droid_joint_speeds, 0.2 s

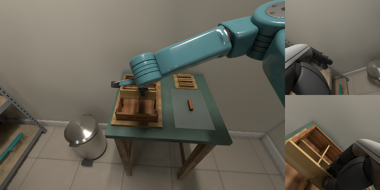R joints 119 33 -113 116 -125 85 -68, 556 -164 107, 6 -4 -100, 91 -41 7, 0, tips 15 37 124, 21 52 125, 4 52 125. L joints 143 62 -66 95 94 -115 34, 438 361 471, 0 0 -100, -100 0 0, 96, tips 15 12 123, 21 -106 124, 4 -106 125. Torso joints 187. Base. Head -20 46. Camera 198 -28 481, 66 -24 -72, -35 -94 0

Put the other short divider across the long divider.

[-0.08, -0.02, -0.04, -0.02, -0.09, -0.02, 0.05, 1.00, 0.000, 0.000, 0.000, 0.000, 0.000, 0.000, 0.000, 0.000, 0.000, 0.00, 0.00, 0.00, 0.00, 0.00, 0.00, 0.00, 0.00, 0.000, 0.000, 0.000, 0.000, 0.000, 0.000, 0.000, 0.000, 0.000, 0.000, 0.000, 0.000, 0.00, 0.00, 0.00]
